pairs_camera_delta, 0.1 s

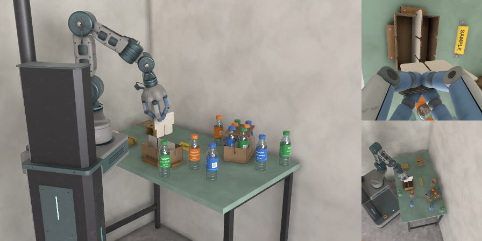R -95 -15 1706, 19 86 48, 98 -21 -2, 3, tips 0 -11 157, 11 0 157, 0 11 157, -11 0 157. Base. Camera 696, -1 -96 -29

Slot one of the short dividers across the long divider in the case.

position x=+5 y=+8 z=-3 rotation rx=+0.4 ry=+2.4 rz=+0.6 grip=-3 thumb thumb_x=+0 thumb_y=+20 thumb_z=-12 index index_x=-29 index_y=+0 index_z=-21 middle middle_x=+0 middle_y=-30 middle_z=-21 ring ring_x=+31 ring_y=+0 ring_z=-21 | base forward=+0 left=+0 turn_left=+0.0
